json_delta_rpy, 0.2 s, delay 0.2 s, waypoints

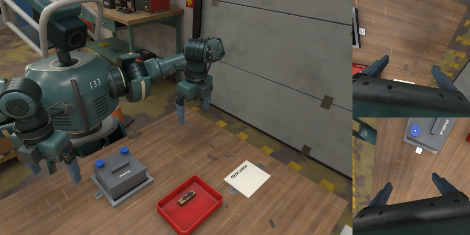R 371 -108 147, 0 1 -100, 70 72 0, 102. L 304 322 135, 0 1 -100, -25 97 1, 110. Base. Camera 843 -44 586, -71 39 -59, 49 87 0

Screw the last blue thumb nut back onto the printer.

{"right": {"position": {"x": 23.6, "y": -60.1, "z": 4.3}, "rotation": {"roll": 0.0, "pitch": -0.3, "yaw": 31.6}, "grip": 1.00}, "left": {"position": {"x": -0.3, "y": 0.4, "z": -0.2}, "rotation": {"roll": -0.2, "pitch": 0.3, "yaw": 0.0}}, "base": {"forward": -0.3, "left": 0.0, "turn_left": 0.0}}
